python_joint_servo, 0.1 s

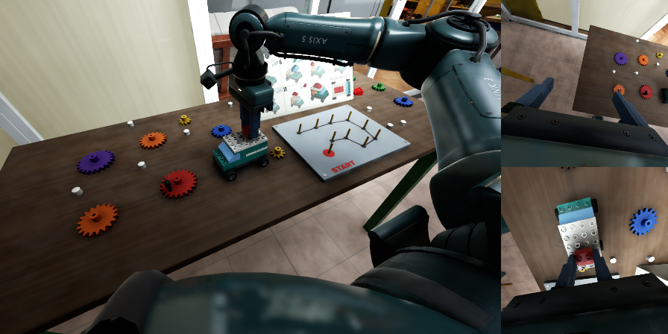R joints 104 46 -96 98 -80 92 -43, 475 -214 105, 1 0 -100, 100 9 1, 30. L joints 16 106 29 111 107 -94 28, 368 402 340, 56 1 -83, 0 -100 -1, 110. Torso joints 228. Base. Head -26 46. Camera 102 -35 397, 63 -30 -72, -44 -90 0
right.servo_j([1.813, 0.802, -1.675, 1.716, -1.403, 1.610, -0.751])
right.gripper.move(0.030)
left.servo_j([0.278, 1.846, 0.510, 1.943, 1.871, -1.641, 0.490])
left.gripper.move(0.110)
torso.move(0.228)
base.move(0.000, 0.000, 0.000)
head.move(-0.451, 0.800)

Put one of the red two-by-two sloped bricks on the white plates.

right.servo_j([1.789, 0.804, -1.683, 1.716, -1.415, 1.589, -0.755])
right.gripper.move(0.020)
left.servo_j([0.273, 1.850, 0.511, 1.941, 1.873, -1.637, 0.490])
head.move(-0.449, 0.800)
